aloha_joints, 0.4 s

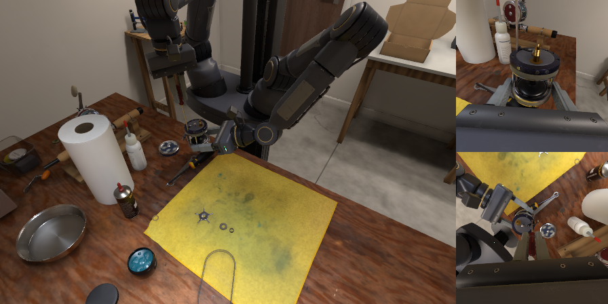R joints -68 51 -57 65 27 90 140, 450 78 240, -3 9 -100, 86 -51 -7, 11. L joints 42 34 27 125 65 41 28, 412 99 72, 30 -89 -34, -95 -32 0, 69. Torso joints 529. Base. Camera 863 514 594, -60 -41 -69, -56 83 0
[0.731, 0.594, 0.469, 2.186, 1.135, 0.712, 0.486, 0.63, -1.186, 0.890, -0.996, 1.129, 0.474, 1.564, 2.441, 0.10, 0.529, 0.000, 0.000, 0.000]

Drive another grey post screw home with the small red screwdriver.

[0.736, 0.592, 0.473, 2.187, 1.138, 0.719, 0.480, 0.54, -1.207, 0.923, -1.078, 1.112, 0.533, 1.601, 2.728, 0.00, 0.528, 0.000, 0.000, 0.000]
